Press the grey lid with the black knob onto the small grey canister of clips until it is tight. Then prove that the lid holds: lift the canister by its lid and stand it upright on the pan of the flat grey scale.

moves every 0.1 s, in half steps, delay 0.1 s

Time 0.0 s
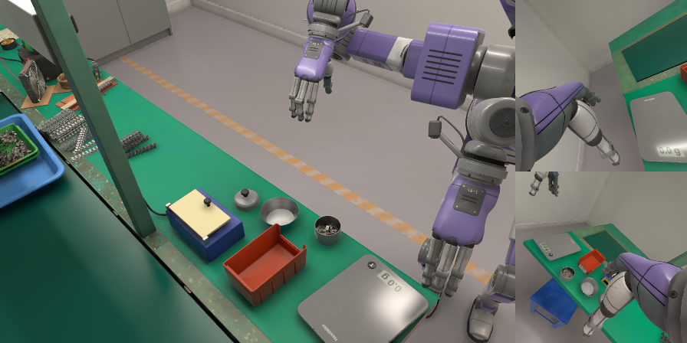C542 R518640458500600500447500415096t515488623i521606624m504606625r487607622e541641533 L557647355500600500553500585096t515512623i521394624m504394625r487393622e640620355

hold
R492508498500506500500t500505501i500495501m500495500r500495500 L502500498
R478520495500518500500 L507500497
R455538489500528500500i500495501m500495500r500495500 L513498495
R434556484500530500500t500505500i500496500m500495500r500495500 L519498490
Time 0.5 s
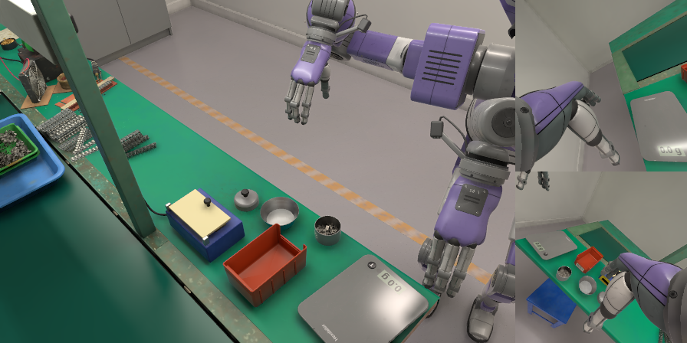C542 R515642457500600500440500420094t515492624i521601625m504602625r488602622e542641533 L558647354500600500553500585096t515512623i521394624m504394625r487393622e641620355

R420570481500532500500t500506501m500499500 L525498487
R414574480500532502500t500515502i500492501m500497500 L530498484
R414576480500534502500t500504501i500499500 L534496483
R416578480500534502500t500497499i500501500 L536496483
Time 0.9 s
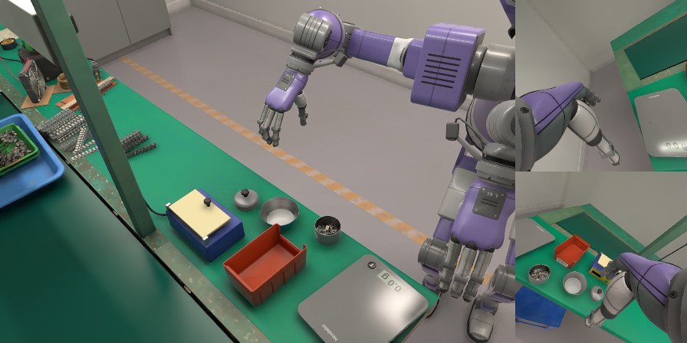C542 R498657453500600500424500435079t515502625i521595626m504599625r488598622e541640533 L563647352500600500553500585096t515512623i521394624m504394625r487393622e645620352

R418580481500532502500 L536496483
R420582481500532502500t500495499 L534496483
R424586482500532502500e470484469 L532496484
R432586484500532502500e469482465 L527496487
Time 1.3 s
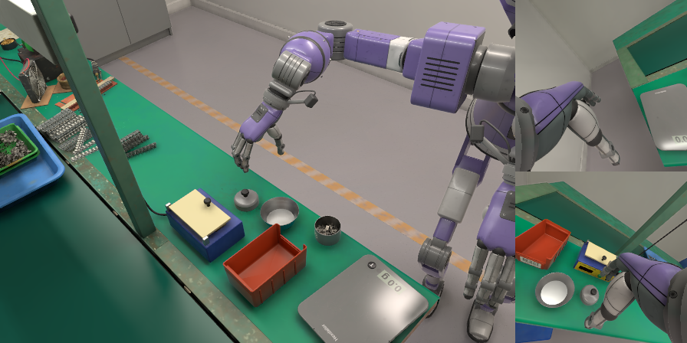C542 R482673449501600500411501455086t515497624i521597626m504598625r488598622e536639529 L571646348500600500553500585096t515512623i521394624m504394625r487393622e653621350

R446576486500532502500 L521498488
R461558490500530502500 L514498493
R481534494500522502500 L507498495
R492514498 L504498499
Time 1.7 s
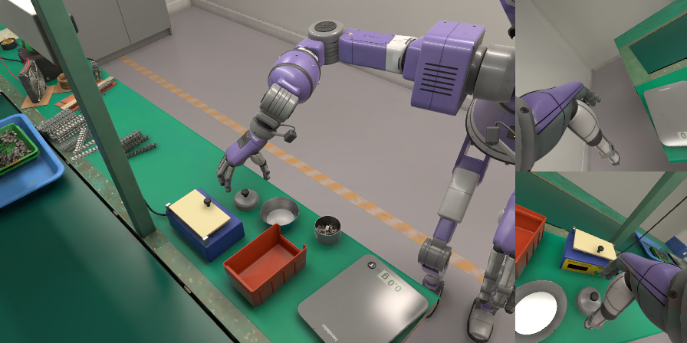C542 R472687447500600500403500475086t515496624i521597626m504598625r488598622e530636522 L575646346500600500553500585096t515512623i521394624m504394625r487393622e657621348

hold
hold
R500502500t500501500
R498518500t500505500i500496500m500495500r500495500
R496538499
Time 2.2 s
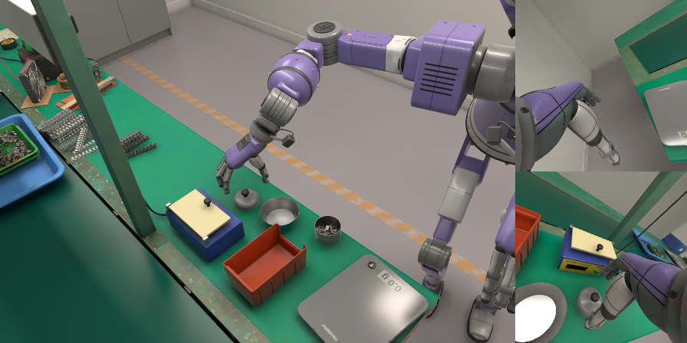C542 R471688447500600500403500477086t515497624i521597626m504598625r488598622e530636520 L575645346500600500553500585096t515512623i521394624m504394625r487393622e658621348

R496556499t500505500i500496500m500495500r500495500
R498560500t500505500i500496500m500495500r500495500
R500546500t500505500i500496500m500495500r500495500
R500530500t500505500i500496500m500495500r500495500
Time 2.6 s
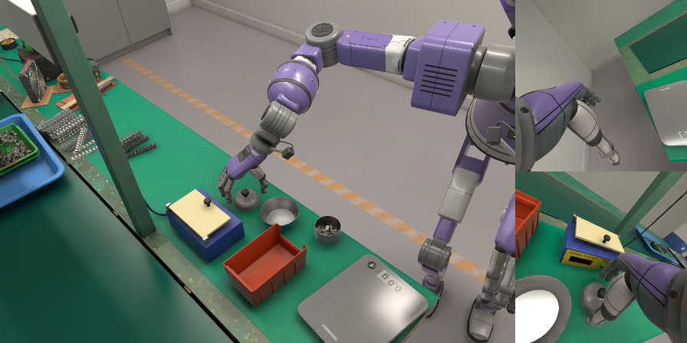C542 R471699447500600500403500477074t515503624i521592626m504592625r488592622e529636519 L575645346500600500553500585096t515512623i521394624m504394625r487393622e658621348

R500514500t500504500i500496500m500495500r500495500
Rt500504500i500496500m500495500r500495500
Rt500504500i500496500m500495500r500495500
Rt500499500i500496500m499500500r500495500
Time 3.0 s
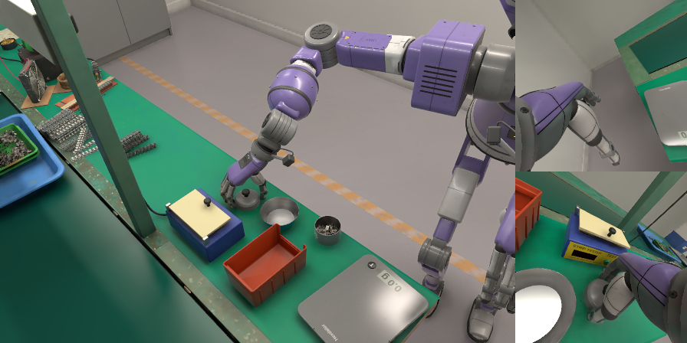C542 R471702447500600500403500477064t515507624i521587626m504586625r488585622e528636518 L575645346500600500553500585096t515512623i521394624m504394625r487393622e658621348

Ri500496500m500501500r500495500
Ri500496500r500495500
Ri500500499r500495500
Rt500514500i500494500m500496500r500501500
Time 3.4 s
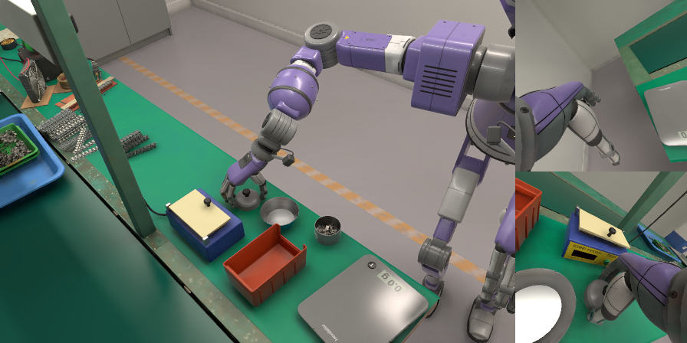C542 R471702447500600500403500477063t515506624i521583626m504586625r488579622e528636518 L575645346500600500553500585096t515512623i521394624m504394625r487393622e658621348

Rt501529497i500487499m500492499r500502500
Rt502538492i500480497m500489498r500501500
Rt502535493i499479497m500489498r500493499
Rt503535492i499477496m501486498
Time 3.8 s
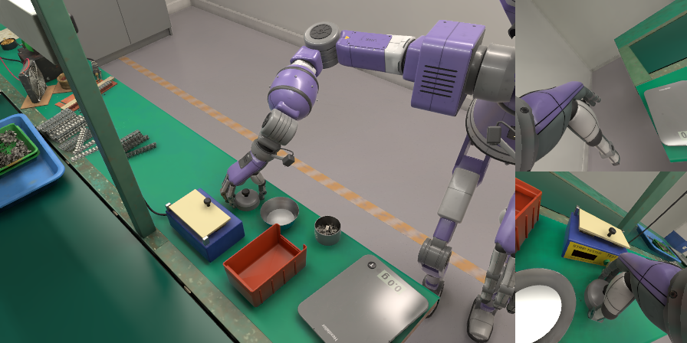C542 R471702447500600500403500477058t515511625i521583626m504585625r488580622e528636518 L575645346500600500553500585096t515512623i521394624m504394625r487393622e658621348

Rr500492499
Ri499477496
Rr501493499
Rt500537492
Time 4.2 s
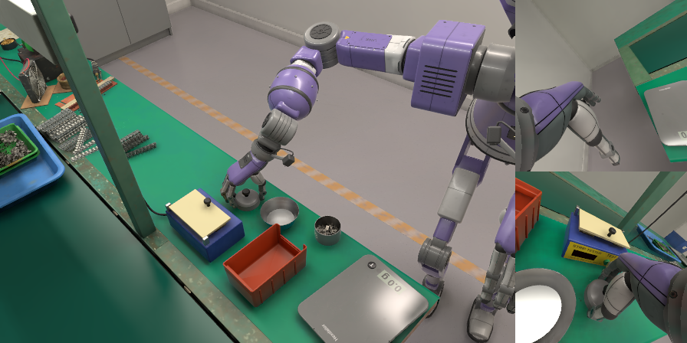C542 R471702447500600500403500477058t517510625i521582625m504584625r487577622e528636518 L575645346500600500553500585096t515512623i521394624m504394625r487393622e658621348

hold
R500498500
R500484500
R500464500
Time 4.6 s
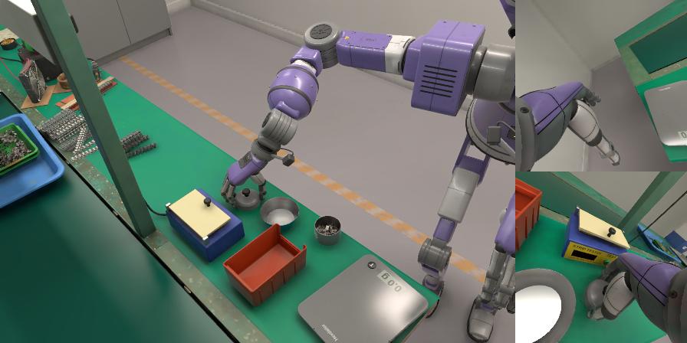C542 R471702447500600500403500477058t516510625i521582625m504584625r487577622e528636518 L575645346500600500553500585096t515512623i521394624m504394625r487393622e658621348

R505436497500494502500
R514416493498486502500
R537420479497482504500
R563440464499482504500
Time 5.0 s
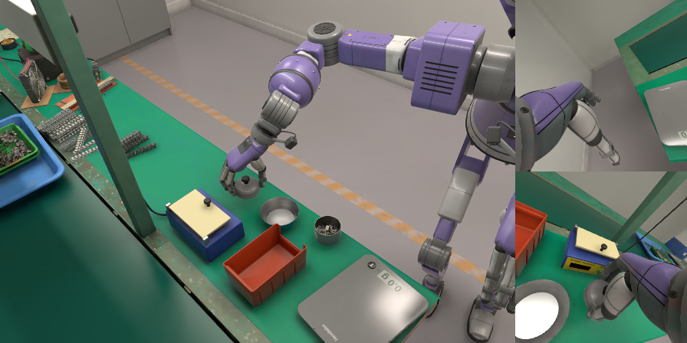C542 R472688446499600499404498471058t516510625i521582625m504584625r487577622e530637521 L575645346500600500553500585096t515512623i521394624m504394625r487393622e658621348

R582466452499482504500
R589486445497482504500
R594498444497482504500t499537491
R594500444497482504500
